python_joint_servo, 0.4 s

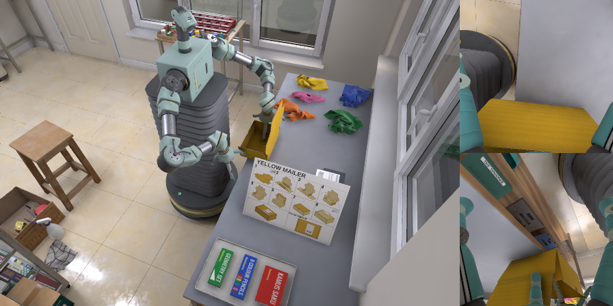R joints 61 64 -96 131 74 -72 -25, 345 -237 803, 14 22 -97, -49 86 12, 142, tips 0 -92 141, 79 46 141, -79 45 141. L joints 59 27 -86 101 102 -125 -25, 428 161 768, -2 27 -96, 80 59 14, 142, tips 0 108 127, 92 -53 133, -105 -61 117. Torso joints 384. Base. Camera 752 -1170 2036, -27 61 -75, 93 37 -3
right.servo_j([1.072, 1.114, -1.675, 2.295, 1.291, -1.258, -0.434])
right.gripper.move(0.142)
right.move_thumb(0.000, -0.092, 0.141)
right.move_index(0.079, 0.046, 0.141)
right.move_middle(-0.079, 0.045, 0.141)
left.servo_j([1.026, 0.473, -1.503, 1.760, 1.773, -2.180, -0.437])
left.gripper.move(0.142)
left.move_thumb(0.000, 0.108, 0.127)
left.move_index(0.092, -0.053, 0.133)
left.move_middle(-0.105, -0.061, 0.117)
torso.move(0.384)
base.move(0.000, 0.000, 0.000)

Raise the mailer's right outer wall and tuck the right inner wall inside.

right.servo_j([1.303, 0.937, -1.696, 2.149, 1.681, -1.466, -0.755])
right.move_middle(-0.082, 0.048, 0.139)
left.servo_j([1.040, 0.432, -1.560, 1.708, 1.805, -2.229, -0.395])
left.move_thumb(0.000, 0.109, 0.127)
left.move_index(0.096, -0.055, 0.128)
left.move_middle(-0.101, -0.059, 0.118)
